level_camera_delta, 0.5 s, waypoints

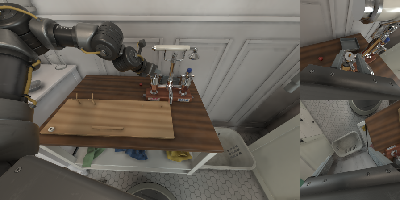R 463 185 225, 0 100 0, -96 0 28, 110. L 25 273 504, 53 55 65, 78 -1 -63, 38. Base. Head 16 44. Camera 457, 0 70 72, 100 0 0

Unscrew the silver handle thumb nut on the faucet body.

R501500500 L500498503501614498500 B500500500
